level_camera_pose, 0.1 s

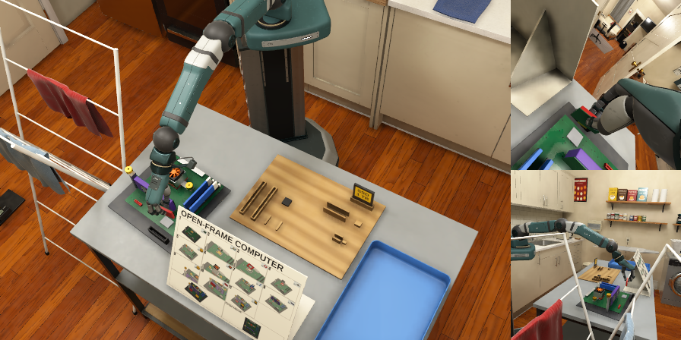R -414 1408 846, 1 100 -4, -50 -3 -86, 4, tips 13 36 124, 19 55 126, 3 56 125. Base. Camera 1547, -8 82 57, 100 9 0
R397852461501600496450497414004t500500500i500500500m500500500 B500500500

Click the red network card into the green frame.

R396852462501600496450497414000t503523490i501481491m501493496 B491500448
